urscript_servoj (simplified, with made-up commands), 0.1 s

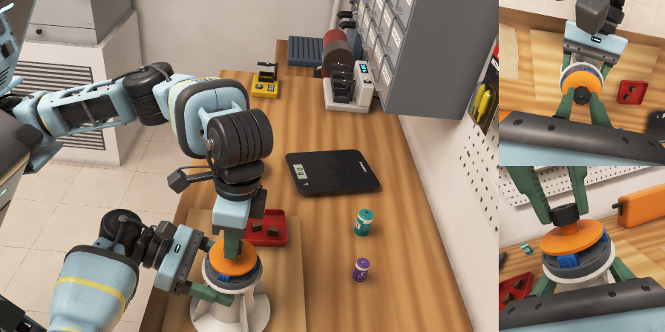R joints 113 3 -91 100 7 -95 -88, 596 74 101, 96 3 -26, 3 -100 -1, 79. L joints 141 10 -90 58 -74 105 -126, 595 74 192, -1 1 -100, -7 100 1, 29. Torso joints 353. Base. Camera 703 -403 729, -15 78 -61, 97 23 5
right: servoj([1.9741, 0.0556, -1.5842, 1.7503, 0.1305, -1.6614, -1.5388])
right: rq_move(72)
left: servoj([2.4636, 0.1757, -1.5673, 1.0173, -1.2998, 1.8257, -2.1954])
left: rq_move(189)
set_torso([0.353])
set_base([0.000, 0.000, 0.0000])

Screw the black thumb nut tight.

right: servoj([1.9748, 0.0544, -1.5868, 1.7502, 0.1287, -1.6607, -1.5402])
right: rq_move(92)
left: servoj([2.4611, 0.1778, -1.5620, 1.0195, -1.2996, 1.8219, -2.2206])
left: rq_move(255)
set_base([0.000, 0.000, -0.0001])
